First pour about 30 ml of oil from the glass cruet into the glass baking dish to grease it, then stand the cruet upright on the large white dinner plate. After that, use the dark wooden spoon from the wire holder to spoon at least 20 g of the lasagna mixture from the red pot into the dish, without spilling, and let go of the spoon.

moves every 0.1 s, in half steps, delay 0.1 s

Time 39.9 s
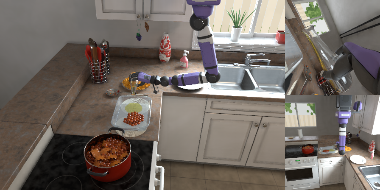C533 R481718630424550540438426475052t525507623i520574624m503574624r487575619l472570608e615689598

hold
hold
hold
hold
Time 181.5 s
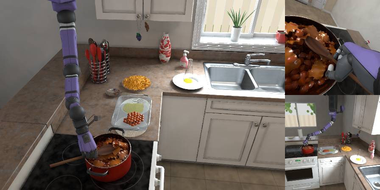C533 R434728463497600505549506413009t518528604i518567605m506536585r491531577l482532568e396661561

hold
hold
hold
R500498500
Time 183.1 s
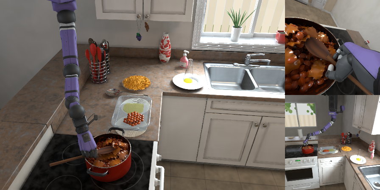C533 R434726463497600505549506413009t517528604i518567605m507536587r491531578l482532570e396661562

hold
hold
hold
hold
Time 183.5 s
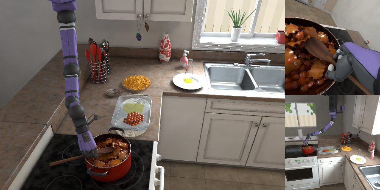C533 R434726463497600505549506413009t517528604i518567605m507536587r491531578l482532570e396661562

hold
hold
hold
hold
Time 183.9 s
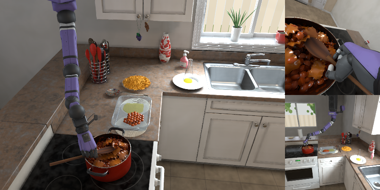C533 R434726463497600505549506413009t517528604i518567605m507536587r491531578l482532570e396661562

hold
hold
hold
hold
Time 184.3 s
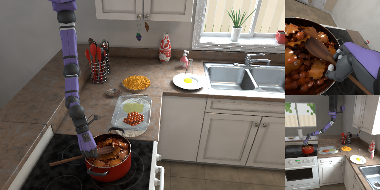C533 R434726463497600505549506413009t517528604i518567605m507536587r491531578l482532570e396661562

hold
hold
hold
hold
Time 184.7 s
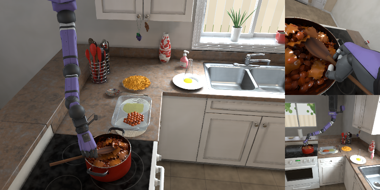C533 R434726463497600505549506413009t517528604i518567605m507536587r491531578l482532570e396661562

hold
hold
R499502498500504500500
R497502497500508500500
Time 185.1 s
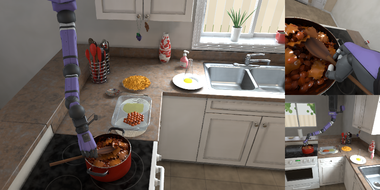C533 R434726463497600505549506413009t517528604i518567605m507536587r491531578l482532570e396661562

R499502498498512500500
R499502498498512500500
R499504498500510500500
R497500495500508502500
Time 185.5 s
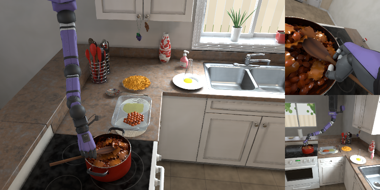C533 R433727463498600505543505410009t517528604i518567605m507536587r491531578l482532570e397662563

R500500498500506502500
hold
hold
R498500500
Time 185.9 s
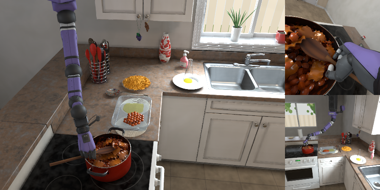C533 R433727462498600505539505408009t517528604i518567605m507536587r491531578l482532570e398662563

hold
hold
Rt500504500i500496500
Rt500505500i501495499
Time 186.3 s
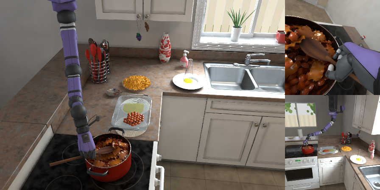C533 R433727462498600505539505408009t517528604i518567605m507536587r491531578l482532570e398662563

Ri501495499
Rt500503500i501495499
Ri500495499
Rt500502500i500495499
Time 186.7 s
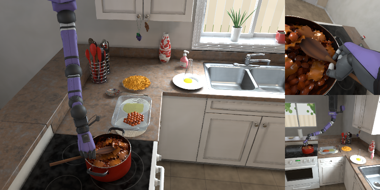C533 R433727462498600505539505408001t517533604i519561604m507536587r491531578l482532570e398662563

Rt500503500i501495499
Rt500500499i500499499
Rt501507495i502493495m500499498r500499498l501500499
Rt502515490i503487490m500498496r500499496l501499496
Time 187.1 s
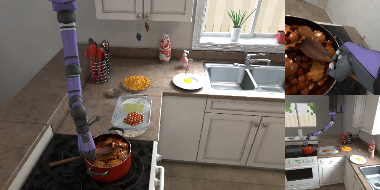C533 R433727462498600505539505408000t517534605i519557604m507536587r491531578l482532570e398662563

Rt503519488i504483487m500498496l502499496
Rt502517490i503484488m500498496r500499496l502499496
Rt502519489i504483488m500498496r500499496l502500496
Rt502519488m500498496r500499496l501499496
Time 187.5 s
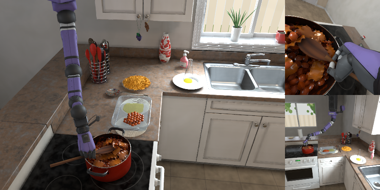C533 R433727462498600505539505408000t518537603i519556602m507534582r492530575l483531566e398662563

Ri504483487m500499496r500499496l501499496
Rm500499496r500499496l500499496
Rm500499496r500499496
Rm500499496r500499496l500500498
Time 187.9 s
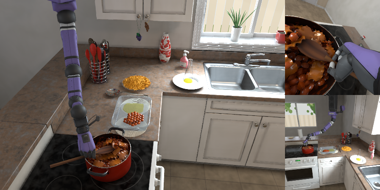C533 R433727462498600505539505408000t518537604i519556603m507532577r492529570l484530560e398662563

Rm500500496r500500496l500501498
hold
hold
Rm500501498r500500497
